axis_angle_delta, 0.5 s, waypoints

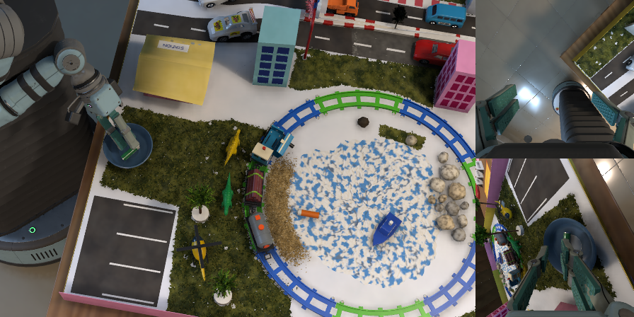R 196 -349 60, 12 -64 -76, -19 74 -65, 22. L 553 212 219, 0 0 -100, 0 -100 0, 120. Camera -81 -1031 1653, 26 29 -92, 81 -58 4

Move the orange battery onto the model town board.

right position: 8.7 -8.2 4.4; rotation: -0.24 0.63 0.74 42.1
left position: 0.0 0.0 0.0
